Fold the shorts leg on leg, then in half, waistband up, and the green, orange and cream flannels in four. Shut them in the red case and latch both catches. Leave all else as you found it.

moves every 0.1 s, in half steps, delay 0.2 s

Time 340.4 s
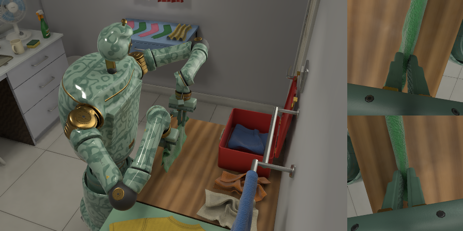C538 R487724482512595529593500464008e451708411 L500722518492598481407500536009e525669598

hold
hold
hold
hold
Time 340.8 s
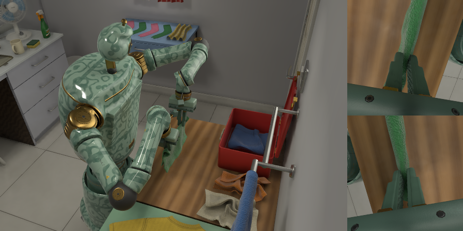C538 R487724482512595529593500464008e451708411 L500722518492598481407500536009e525669598

hold
hold
hold
hold
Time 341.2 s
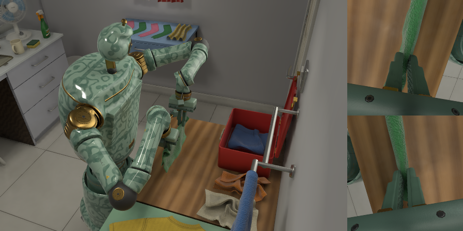C538 R487724482512595529593500464008e451708411 L500722518492598481407500536009e525669598

hold
hold
hold
R494498502 L494498502
R489498504 L489498506
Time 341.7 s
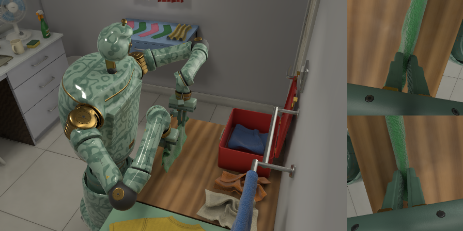C538 R487724482512595529593500464008e451708411 L500722518492598481407500536009e525669598

R483500506 L484498508
R477500508 L478500509
R475500508 L475500508
R477500508 L477500508
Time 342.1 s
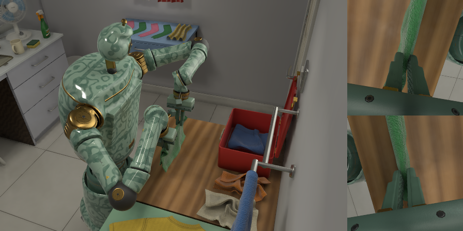C538 R484724483512595529593499463008e450708411 L498722519493598481407500536009e525668598

R481502506 L482500508
R487502504 L487502506
R496504501 L496504501
R506506498 L504506499
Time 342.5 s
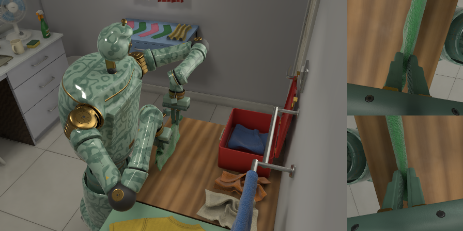C538 R480724485512595529593500464008e450709411 L493723520493598481407500536009e525669598

R511510494 L511510496
R515514493 L515514495
R516516492e494512502 L517516494
R521514493 L519516494
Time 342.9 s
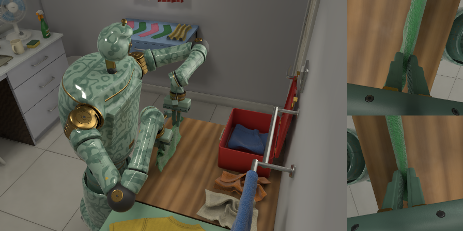C538 R481726484511595529593500463008e449710411 L495725520492598481407500536009e525670598

R523512492 L523514492
R522510491499500496500 L523510492499500496500
R524510490 L526510489
R528510489499500496500 L528510489499500496500
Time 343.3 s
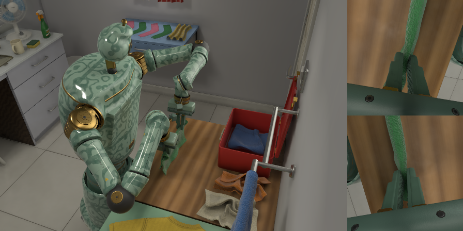C538 R486730482512595529593500464008e448712411 L500728518493598481407500536009e525672598

R530510488 L530510490499500496500
R530510488499500496500 L530512490499500496500
R530510488498500494500 L528512489499500496500
R530512488 L528514489498500494500
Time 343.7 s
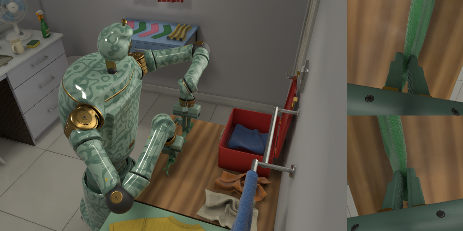C538 R492732480514595528593497464008e448712411 L506731515495598480407503536009e526673597

R528516489496500495500 L528516491497500492500
R527520491495500491500 L528518491497500491500
R526522489496500489500 L528522491497500491500
R526524489496500489500e489520504 L526526489495500491500
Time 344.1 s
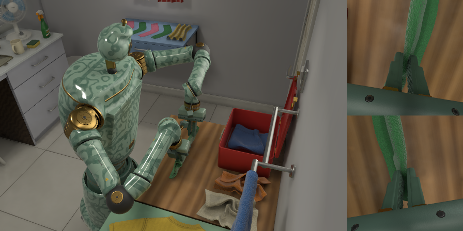C538 R499736477517595526593493464008e448712411 L513734513499598478407507536009e526674596

R526526489497502491500e491518505 L524526490495500491500
R524526490497502491500e491506499 L525526492496500489500
R524526490496500489500e492500494 L523526492496500489500
R522524491496500489500e492502496 L520524491496500489500
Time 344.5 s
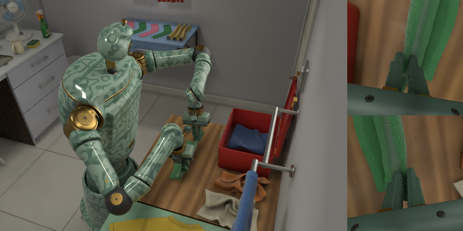C538 R505742475524594524592485464008e446715412 L519740511506597475408515536009e526677595

R520524491496500489500e492508501 L520524491497500491500
R520524491497500491500 L521524493497500491500
R520524491495500491500e494506500 L521524493494500489500
R519522494494500489500e495498497 L519522494494500489500
